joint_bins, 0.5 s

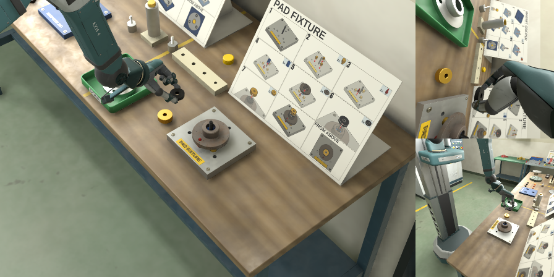R joints -12 66 100 -39 -54, 661 113 118, 51 -39 -76, 60 80 0, 20, tips 15 22 124, 15 68 125, 7 45 63. Torso joints 937. Camera 112 -961 1320, 34 56 -75, 85 -52 -1

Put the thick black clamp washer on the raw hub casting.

158 135 109 140 128 12 128 128 128 128 128 128 128 128 128 128
